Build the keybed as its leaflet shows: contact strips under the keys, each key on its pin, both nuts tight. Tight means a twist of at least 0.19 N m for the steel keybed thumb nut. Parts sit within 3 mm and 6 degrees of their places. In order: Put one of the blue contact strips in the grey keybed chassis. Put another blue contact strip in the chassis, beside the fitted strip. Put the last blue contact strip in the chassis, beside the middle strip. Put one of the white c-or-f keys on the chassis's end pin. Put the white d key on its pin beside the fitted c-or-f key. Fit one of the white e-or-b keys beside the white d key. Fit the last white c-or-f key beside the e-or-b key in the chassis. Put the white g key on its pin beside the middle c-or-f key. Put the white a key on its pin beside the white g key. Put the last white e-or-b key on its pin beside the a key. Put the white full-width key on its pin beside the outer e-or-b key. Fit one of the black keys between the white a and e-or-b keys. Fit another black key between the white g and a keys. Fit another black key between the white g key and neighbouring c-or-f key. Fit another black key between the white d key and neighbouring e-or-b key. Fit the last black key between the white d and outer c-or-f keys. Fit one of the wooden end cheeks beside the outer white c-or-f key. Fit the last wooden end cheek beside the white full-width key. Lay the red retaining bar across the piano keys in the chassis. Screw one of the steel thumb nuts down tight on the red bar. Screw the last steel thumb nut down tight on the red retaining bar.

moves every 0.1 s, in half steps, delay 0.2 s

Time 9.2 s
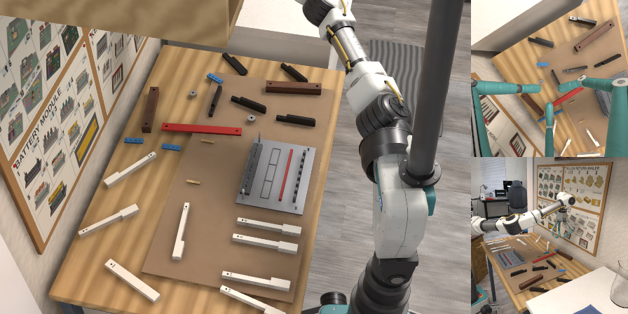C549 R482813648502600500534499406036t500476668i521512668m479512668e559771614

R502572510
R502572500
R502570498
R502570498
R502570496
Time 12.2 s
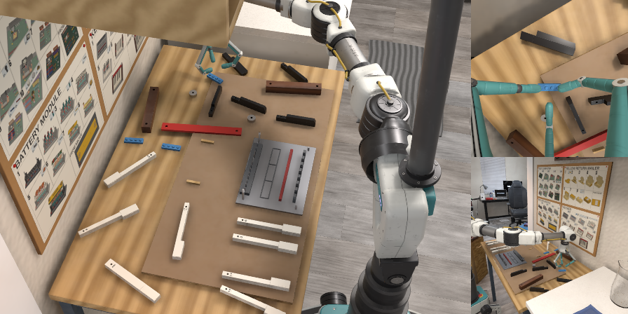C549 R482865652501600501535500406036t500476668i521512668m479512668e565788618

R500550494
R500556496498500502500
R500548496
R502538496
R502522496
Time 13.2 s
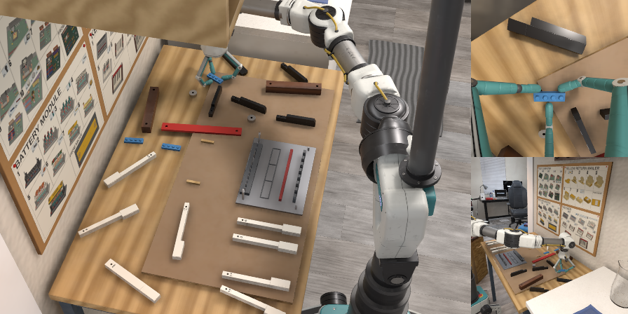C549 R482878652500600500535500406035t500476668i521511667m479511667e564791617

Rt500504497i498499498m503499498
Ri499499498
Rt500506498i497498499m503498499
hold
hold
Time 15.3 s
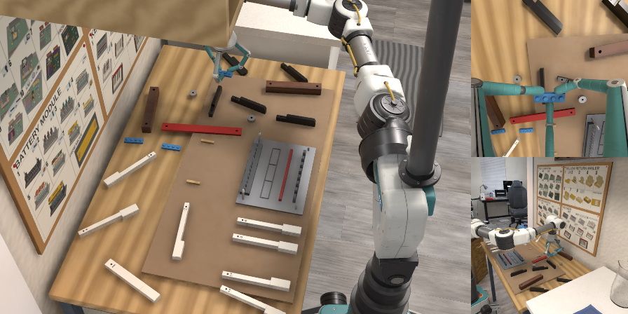C549 R491850623500600501576501435022t500483666i515507666m484510667e581788620

R544498368498434498500
R544498368498434498500
R544498368498434498500
R544498368498436498500
R544496368498436498500
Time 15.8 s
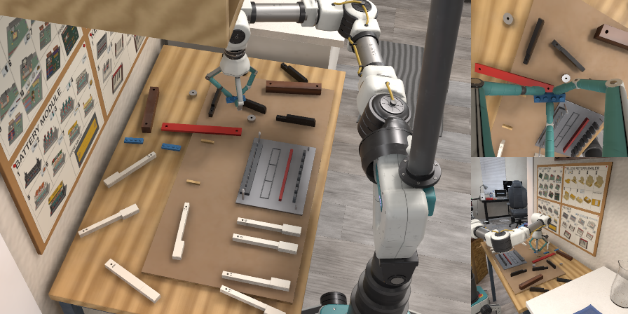C549 R500851595500600501598500478021t500484666i514507666m484510667e585788621

R544496368498436500500
R544496368498436500500
R544498370498436500500e458488496
R544498368498436498500t500501499i498500499
R542498370498436498500t500501500i499501500m504497499
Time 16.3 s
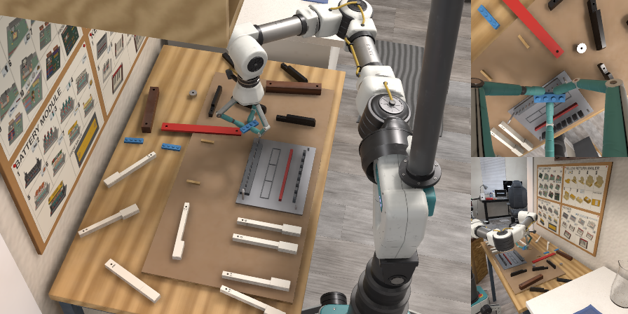C549 R509850567499600501597500526021t500484666i514507666m484510667e578787620

R542504372498436498500e423480486
R537520388498444500500
R532540408498454500500
R521558441498472500500i498500499m504497498
R512570467
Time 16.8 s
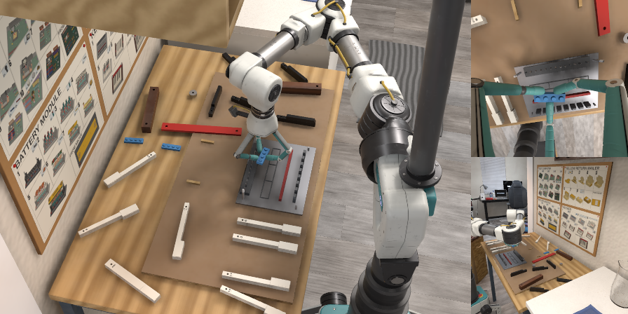C549 R518852541500600501575500566022t500484667i514507667m484510668e561783616

R505572488498496500500
R504572496500498500500
R502566498
R502558498
R502538498
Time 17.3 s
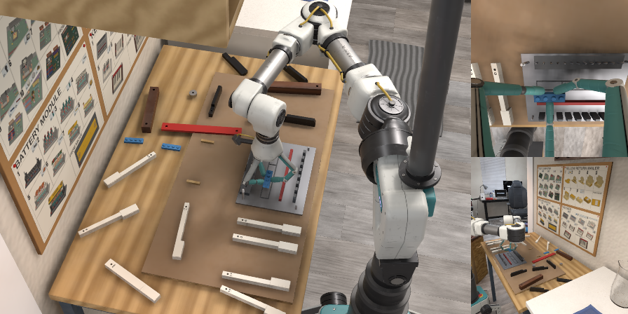C549 R520868535500600500568500573022t500484667i514507666m484510668e556787615

R502518500
hold
hold
hold
hold
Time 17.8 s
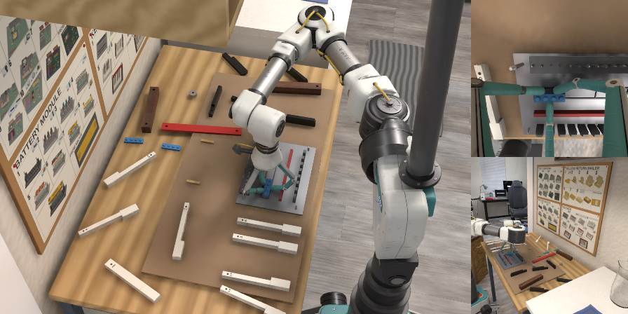C549 R520874536500600500568500573022t500484667i514507666m484510668e556789615

hold
hold
R500498498
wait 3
R500500498
R498500496502502500500
R498502496
R500504496t500501499i499501499m503498498
Ri499500500m501499500e506494504
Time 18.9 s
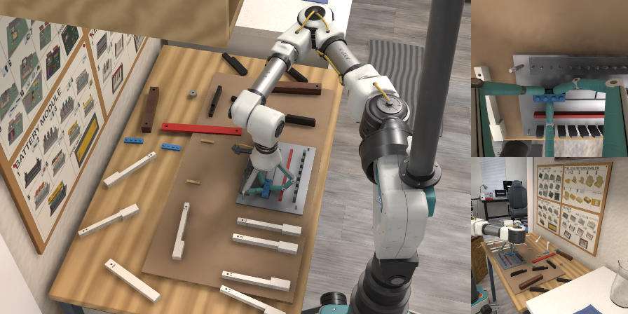C549 R519875535500600501569499573022t500484667i514507666m484510668e555789614

Rt500499500i501500500m499500500
Rt500498500i501501500m499501500
Rt500498500i502502500m498501500
Rt500497500i502502500m497501500
Rt500496500i504503500m495502501
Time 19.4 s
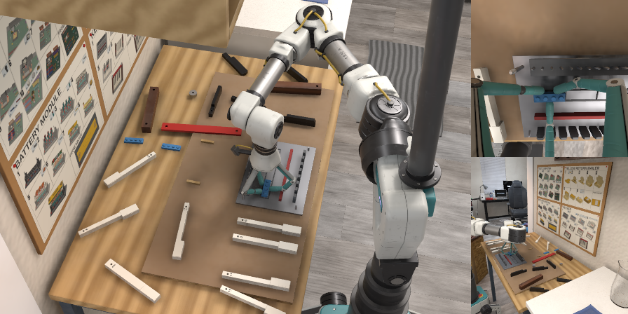C549 R519875535500600501569499573025t500481666i516508666m483510667e555788614

Rt500496501i503502500m495503501
Rt500497500m495503501
Rt500499500
Rm496502502
Rt500501500m497502502
hold
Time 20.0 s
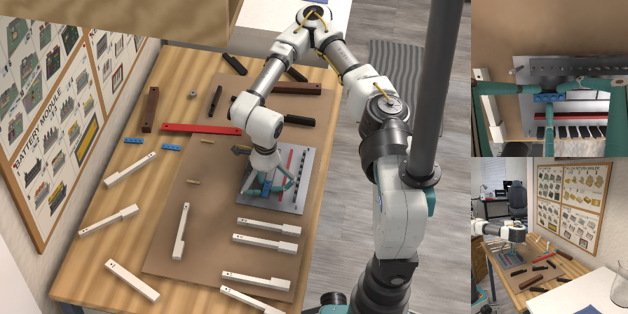C549 R519875535501600501569499573033t500478667i519510667m479512667e555788614

Rm497502502
hold
Rm497502503
hold
R502500498500500502500
Rt500502501i498500501m500500501
Rt500504501i496499501m507496500
Rt500504501m509495500
Rt500505500i496498500m504497500
Rt500502499i499500499m500499499
Rt500504497i496498498m504497497
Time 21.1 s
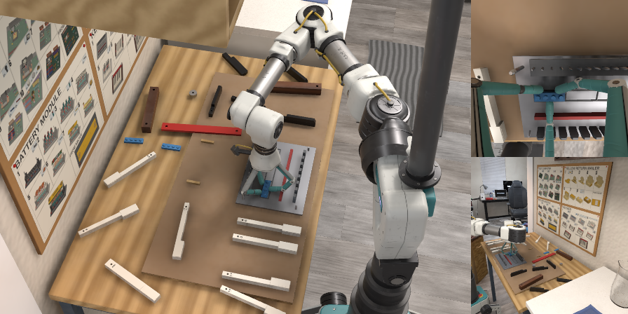C549 R519875535500600500569499572025t500480669i516509668m484510668e555788614

Rt500505497m505497497
Rt500505497
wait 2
R504494498
R504490498
hold
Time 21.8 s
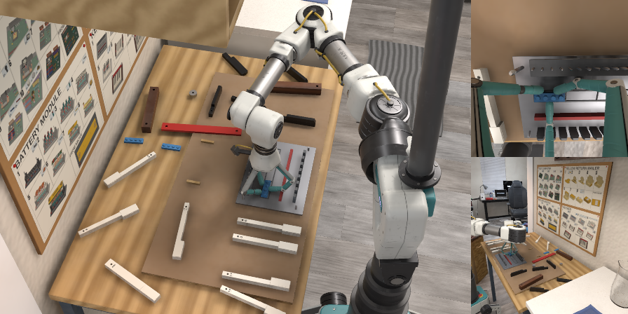C549 R519875535500600501569499572023t500481668i514507666m484510667e555788614

Ri496499499m505497498
Rt500501500i498500499m504498499
hold
Ri498501499
hold
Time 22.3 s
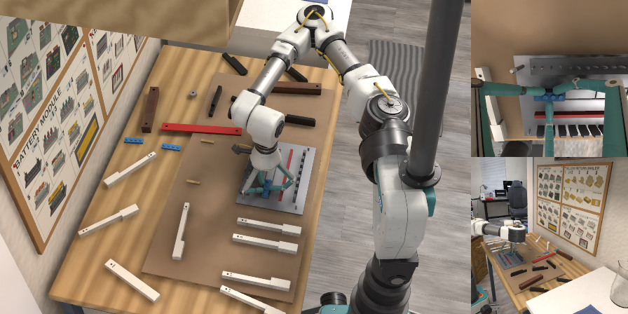C549 R519874535500600501569500573020t500485666i514506666m484509667e555788614

R502498498498500502500
R502498500494500502500
R502500500
hold
Rt500498501i500502500m502499499
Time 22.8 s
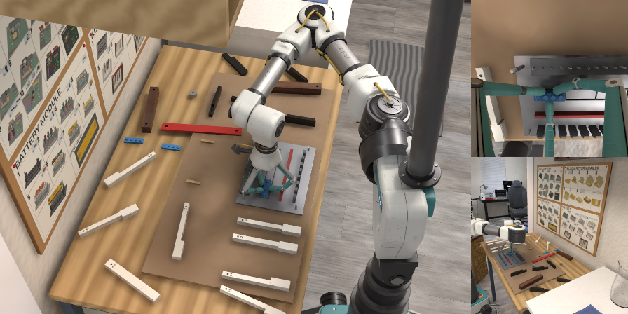C549 R519874535499600499569501573020t500485666i514506666m484509667e558788615

Rt500495502i503504501m498501500
Rt500493501i506505501m496502500
Ri505504501
Rt500497500
hold
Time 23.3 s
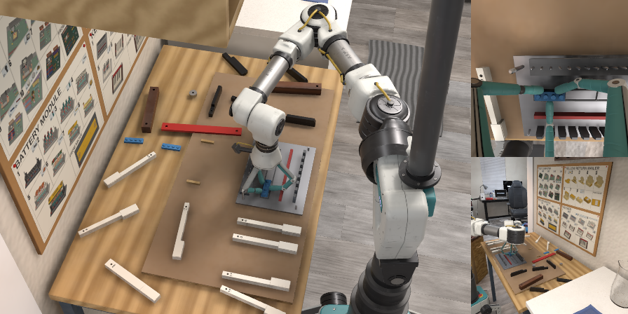C549 R519875536499600498569502572032t500478667i519511667m481511667e558788615

hold
R502478498
R502458498
R502434498
R500422498
R488416505500508500500
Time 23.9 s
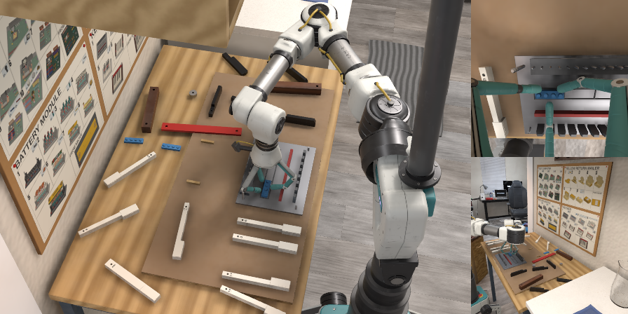C549 R519869536499600498569502573033t500477667i520511668m480511667e559787616

R473418515500518500500t500499500i501501500m499501500
R444436535500536498500
R420456552502552498500
R403478563502564498500e496492498
R395490567502568498500e490492496
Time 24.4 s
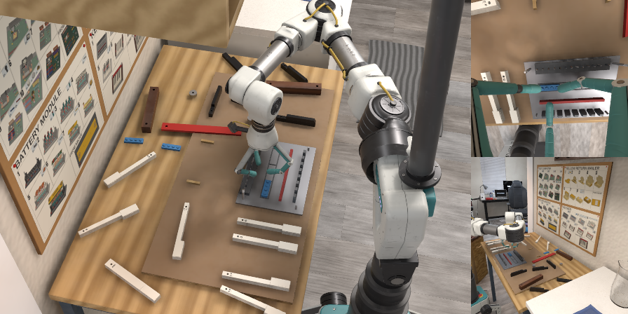C549 R513855539499600498578502563035t500476667i521512668m479512668e560784616

R391496569502570500500
R391498571502570500500
R391498571502570500500
R391498571502570502500
R391498569502572502500
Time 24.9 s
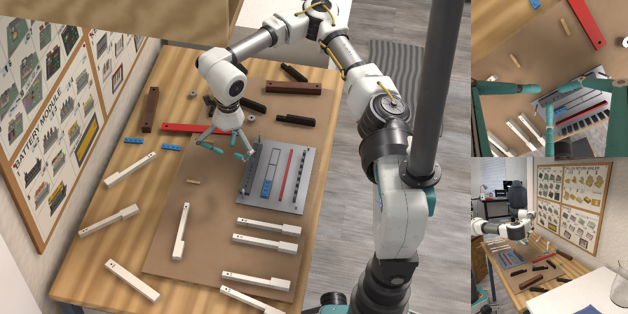C549 R490853554500600499599500517036t500476667i521512668m479512668e555783614

R391498569504572502500e453492478
R391498569504570500500e449490474
R393498569504570502500
R399510565502566502500
R411524556502558502500
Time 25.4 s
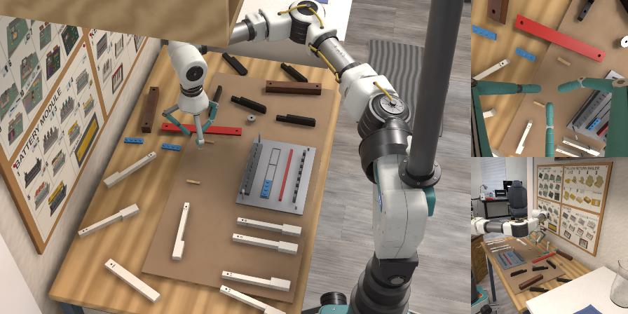C549 R463853571501600500591499460036t500476667i521512668m479512668e544781609

R436546539502542502500
R463560524502526502500
R486564511
R496556502
R500536498
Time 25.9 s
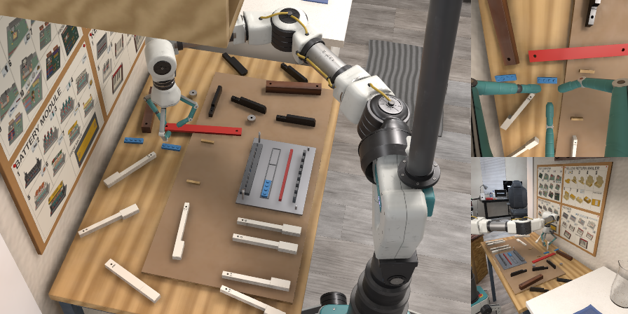C549 R450862580501600500576499435036t500476667i521512668m479512668e535784604

R502516498
hold
R504498498
hold
hold
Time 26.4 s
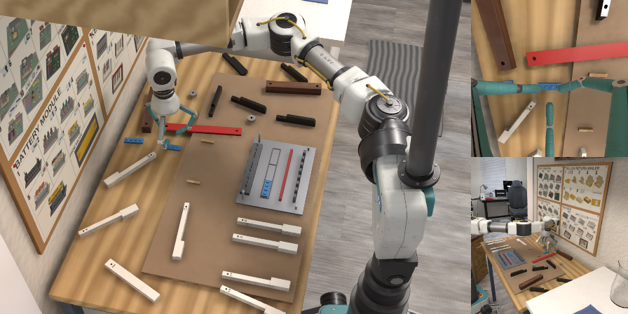C549 R450868580500600500575500434036t500476667i521512668m479512668e535786604

hold
R502514498
R502534498
R504550498
R504554496
R504548496
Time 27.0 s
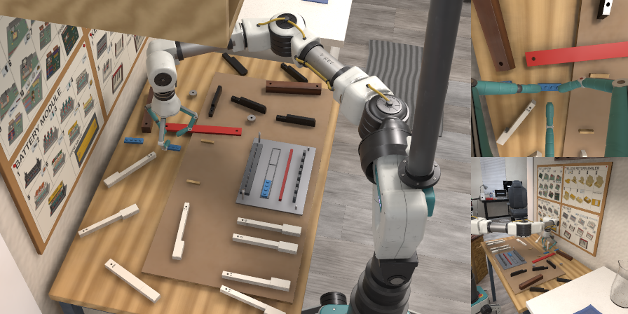C549 R450872580500600500575500434036t500476667i521512668m479512668e535788604

R502538498
R502522498
hold
hold
Rt500502501i497498500m502498500
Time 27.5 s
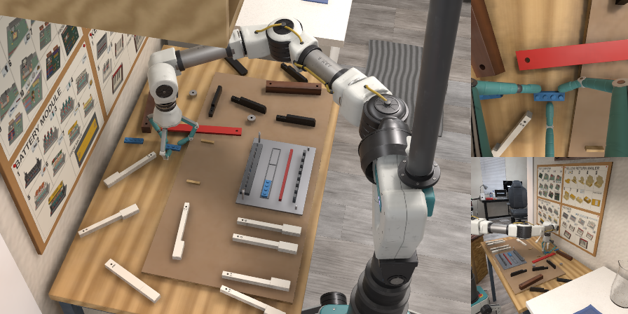C549 R450881580500600500575500434036t500476667i521512668m479512668e535791603

R502500498t500508501i496497500m504497500
Rt500509501i496497500m504497500
Rt500505500i495497500m504498500
Rt500500501i495498500m501500500
Rt500501499i499500499m501499499
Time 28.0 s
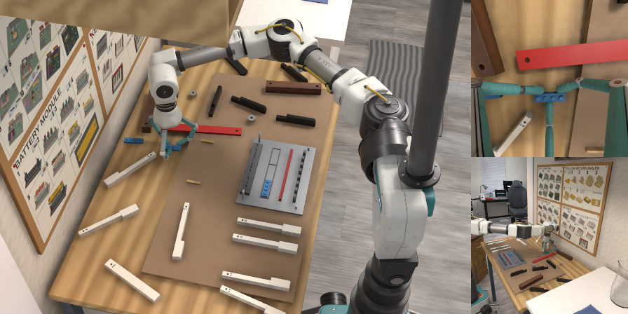C549 R450881580500600500575500434025t500484667i517509668m483510668e534791603

Rt500503499i498499498m504497498
Rt500505498i497499497m506496497
hold
Ri497499499
hold
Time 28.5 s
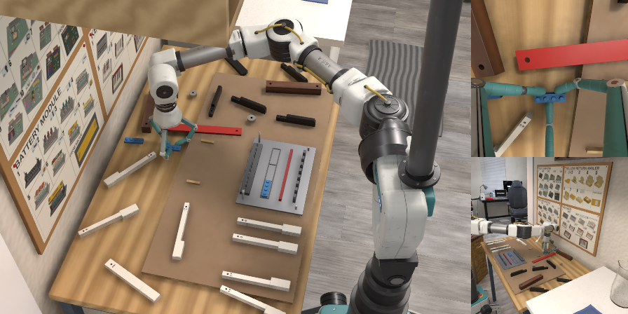C549 R450881580500600500575500434020t500486666i514507666m483510667e534791603

Rt500502499
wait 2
R502478498
R502454498e504480502
R502426498
R502410498i497501499
R502404498
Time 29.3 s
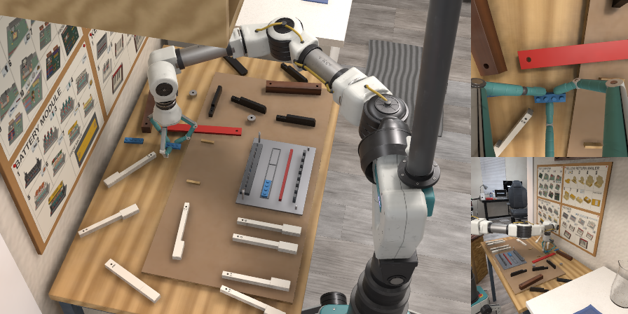C549 R450875580500600500575500434020t500486666i514507666m483510667e535788604

R504402496500498500500
R520404491500490500500
R539410484500478500500
R569432471500460500500i498501500m505495497
R594456461500444500500
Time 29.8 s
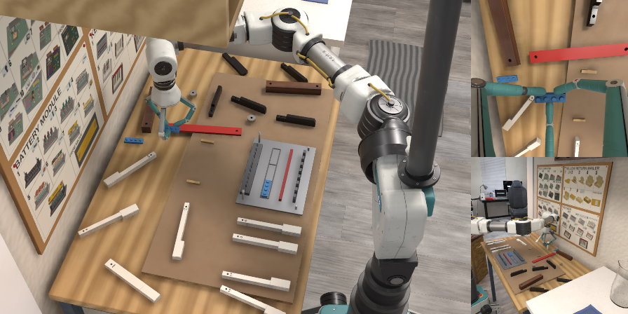C549 R452856579500600500579500438020t500486666i514507666m483510667e538782605

R614478452500432498500
R622490450500428498500e578504538
R624496448500426498500e574506533
R624498446500426498500e571508529
R626498446500426498500e571512527
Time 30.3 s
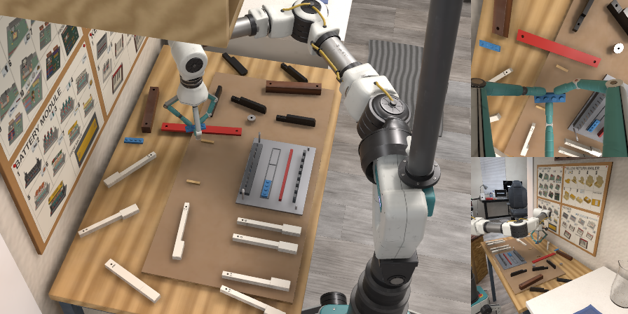C549 R475850570499600501598501481020t500486666i514508667m483509667e553781613

R626496446500426498500
R626496448500424498500
R624498448500424498500
R624500448500426498500
R620504450500428498500
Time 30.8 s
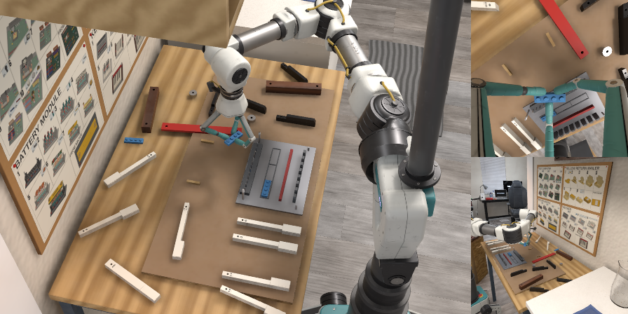C549 R501850559498600501593501536020t500486666i514508667m483509667e568784618

R604522457500438496500
R580544466500452496500
R551562478498470498500
R527570487
R512570495
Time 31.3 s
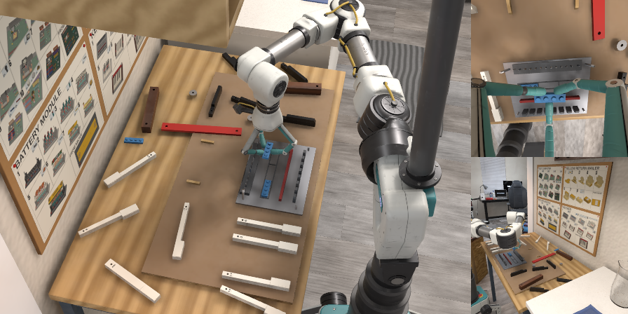C549 R522858551499600500569500573020t500486666i514508667m483509667e577787620

R504568498
R502564498
R502556498
R502536498500500500500
R500516498
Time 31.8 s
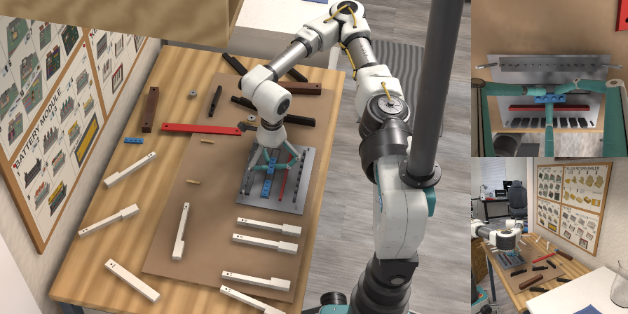C549 R523872551500600500568500573020t500486666i514508667m483509667e578790620

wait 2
R502498498
hold
R500498496502502500500
R498500496504502500500
R498502496
R500504496502502500500
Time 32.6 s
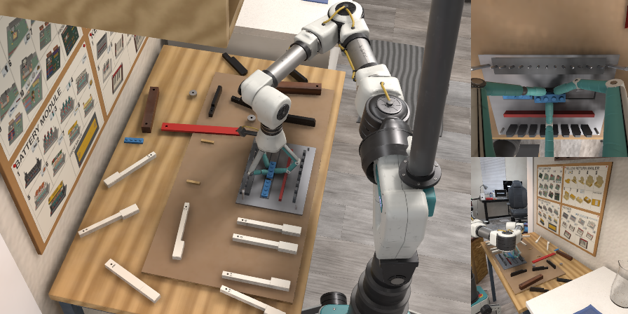C549 R523874551500600500569500573020t500486666i514508667m483509667e576790620

R502504498
R502504498t500502500i499501500m504496498
Rt500501500m502499499
Rt500499500i501500500m499500500
Ri501501500m499501500
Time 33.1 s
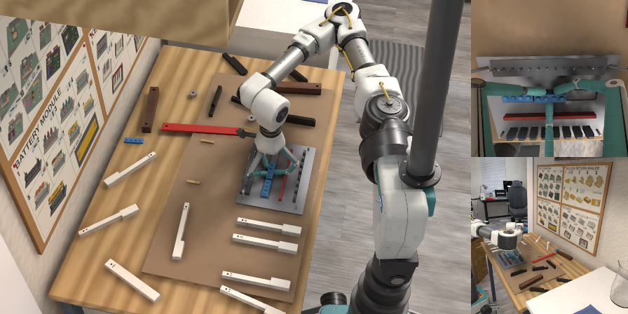C549 R522875551500600501569499572021t500486667i514508667m483509667e575790620

Rt500498500i502501500m498501500
Rt500497500i503502500m498501500
Rt500493500i504503500m495502500
Rt500492500m495503500
Rt500493501i502502500m495503501
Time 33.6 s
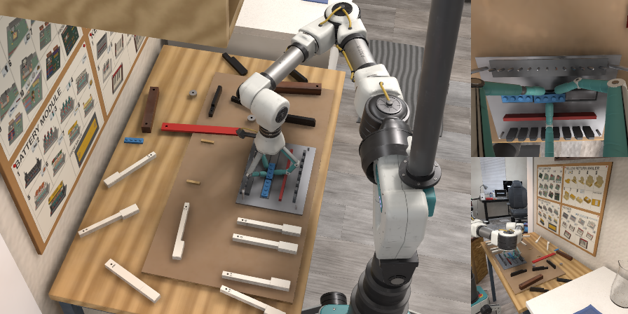C549 R522875551500600501569499572026t500483667i517509667m481510667e575790620

Rt500498501
Rt500501501m497503502
hold
Rt500501500
Rm497502502
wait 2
R504478498
R504456498m498502503
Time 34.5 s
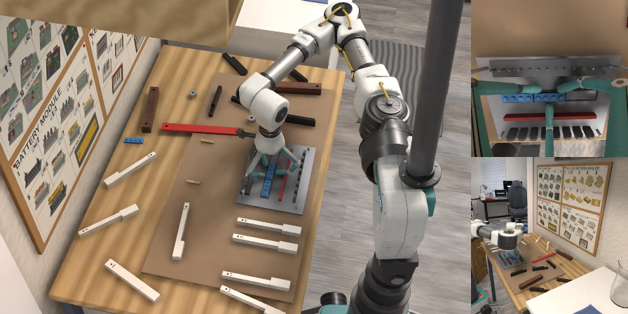C549 R522875551500600501569499572036t500477668i520511667m477513667e575790620

R502428498m500500501
R500412496m503498499
R500404498m504497498
R500404498m504498499
R502412498
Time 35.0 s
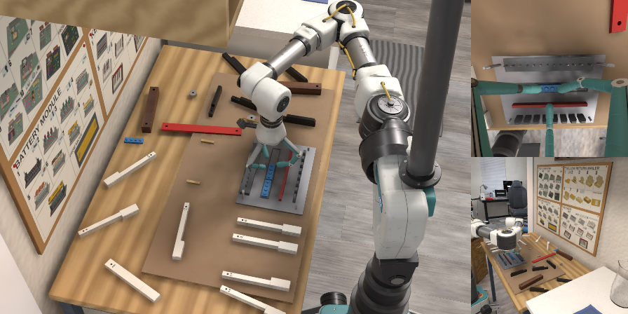C549 R522861551500600501569499572035t500477668i520511667m478513668e576788620

R502428496e500484500
R502452496e500488500
Re506494502
hold
hold
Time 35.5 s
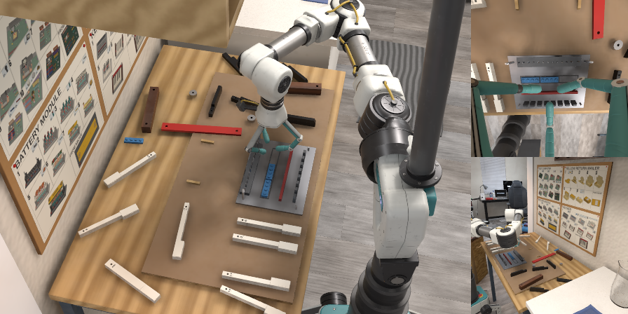C549 R522848550500600501569499572034t500477668i520511667m480512668e575785620

hold
Ri501500501m499500500
R502498498t500491510i508504511m493504510
Rt500468526i526515526m474515526
Rt500444530i548528530m452527530
Rt500447518i551530518m449529518
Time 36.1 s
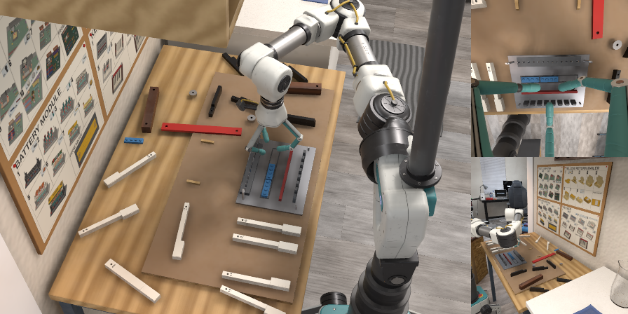C549 R522848551500600501569499572061t500462682i531518682m469518682e575785620

hold
Rt500484499i513508499m486508499
hold
Rm499501500
R500498498500502500500t500504500i498498500m503498500
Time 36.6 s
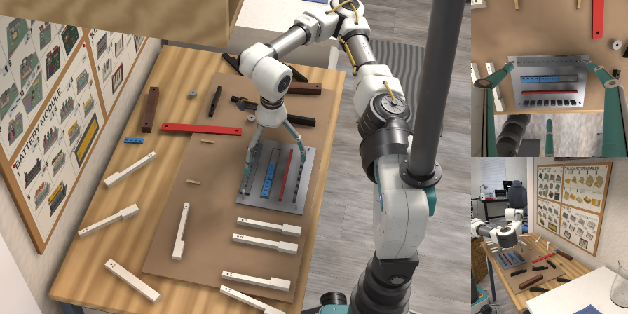C549 R522848551500600501569499572175t500404699i583548700m417548699e575785620

R486498503500512500500t500510500i493495500m508495500
R468498510500528500500t500512500i490494500m510494500
R445498517500548500500t500512500i490494500m510494500
R427498524500562502500t500512500i490495500m510494500
R417498528500572502500t500512500i490495500m510494500e468490494
